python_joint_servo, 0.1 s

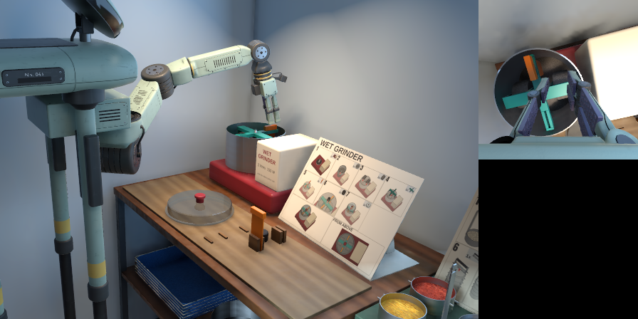R joints -50 112 83 67 74 89 -6, 865 130 1039, 26 -6 -96, -24 -97 -1, 32. Torso joints 621. Base. Camera -265 -1237 1479, 56 76 -33, 82 -58 4
arm.servo_j([-0.879, 1.952, 1.452, 1.176, 1.294, 1.550, -0.109])
arm.gripper.move(0.032)
torso.move(0.621)
base.move(0.000, 0.000, 0.000)

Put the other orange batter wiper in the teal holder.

arm.servo_j([-0.946, 1.942, 1.387, 1.376, 1.264, 1.549, -0.111])
